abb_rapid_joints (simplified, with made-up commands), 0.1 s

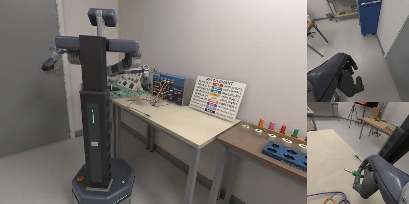R joints -44 68 95 110 -112 -98 130, 236 -351 140, -11 -40 -91, -97 23 1, 1, tips 18 36 105, 19 58 107, 7 45 63, -10 43 56, -22 42 50. L joints 4 104 97 84 57 55 -100, 352 635 248, 34 28 -90, 85 -49 17, 11, tips 17 -28 107, 17 -66 107, 6 -43 74, -10 -41 66, -22 -39 59. Torso joints 608. Base. Camera -1150 -421 496, 95 3 -30, 5 -100 6
T_ROB_R: MoveAbsJ [-44.1,68.3,95.1,110.3,-111.6,-98.0,130.4], v10, fine, tool0;
T_ROB_R: g_MoveTo 0.6;
T_ROB_R: Set_thumb [18.1,36.1,105.4];
T_ROB_R: Set_index [18.5,58.2,107.2];
T_ROB_R: Set_middle [6.7,45.1,62.8];
T_ROB_R: Set_ring [-10.3,43.3,55.8];
T_ROB_R: Set_little [-22.0,42.4,50.3];
T_ROB_L: MoveAbsJ [3.8,103.5,96.8,84.4,56.6,54.8,-99.6], v10, fine, tool0;
T_ROB_L: g_MoveTo 11.3;
T_ROB_L: Set_thumb [16.8,-28.3,106.6];
T_ROB_L: Set_index [17.4,-65.8,107.4];
T_ROB_L: Set_middle [6.2,-43.4,74.0];
T_ROB_L: Set_ring [-9.8,-40.5,65.7];
T_ROB_L: Set_little [-21.6,-39.4,59.2];
Set_torso [608.0];
Set_base [0.0,0.0,0.0];

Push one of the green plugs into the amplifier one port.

T_ROB_R: MoveAbsJ [-46.6,70.5,90.8,105.8,-114.9,-98.5,128.6], v300, fine, tool0;
T_ROB_R: g_MoveTo 0.0;
T_ROB_R: Set_thumb [20.1,55.8,93.2];
T_ROB_R: Set_index [22.5,39.2,94.7];
T_ROB_R: Set_ring [-10.5,43.0,55.7];
T_ROB_R: Set_little [-21.5,41.9,50.6];
T_ROB_L: MoveAbsJ [3.9,103.4,96.9,84.5,56.7,54.7,-99.6], v10, fine, tool0;
T_ROB_L: Set_thumb [16.9,-28.4,106.6];
T_ROB_L: Set_index [17.2,-65.6,107.2];
T_ROB_L: Set_middle [6.1,-43.7,74.6];
T_ROB_L: Set_ring [-9.9,-40.6,65.1];
T_ROB_L: Set_little [-21.5,-38.9,59.4];
Set_torso [609.0];
